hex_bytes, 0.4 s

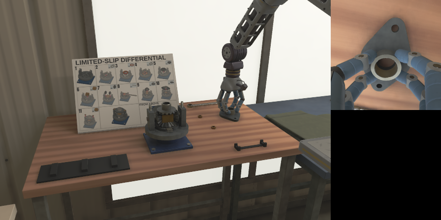R 276 466 1169, 0 100 0, -89 0 -45, 25, tips 19 -20 146, 18 21 146, -18 21 146, -18 -21 146. Base. Camera 496, -1 37 93, 100 2 0

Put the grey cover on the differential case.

86098A5E180080472CEAB7FD82A7EE8007CD7DE8007CF7EE8008287DE800800800
